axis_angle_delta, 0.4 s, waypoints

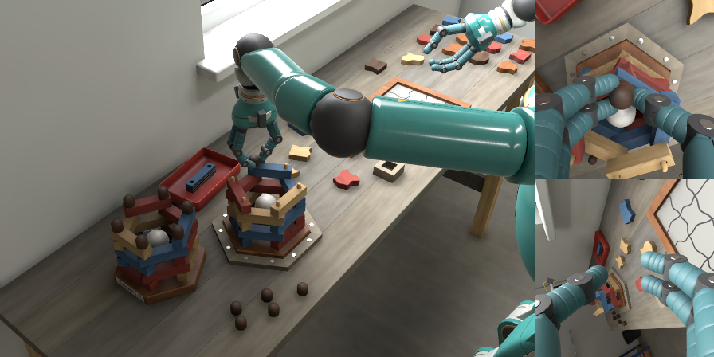R 489 -166 198, 56 66 -51, -33 -39 -86, 28, tips 0 -23 146, 12 22 147, -12 22 147. L 558 353 149, 0 1 -100, -39 -92 -1, 9, tips 0 13 144, 12 -13 146, -12 -12 146. Base. Camera -150 1027 924, 54 -54 -65, -71 -70 0

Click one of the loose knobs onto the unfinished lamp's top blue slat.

right position: 0.0 0.0 0.0; thumb: 0.0 0.0 0.0; index: 0.0 0.0 0.0; middle: 0.0 0.0 0.0
left position: 0.0 0.0 0.0; gripper: 1.7; thumb: 0.0 0.5 0.1; index: 0.0 -0.5 0.0; middle: 0.0 -0.5 0.0
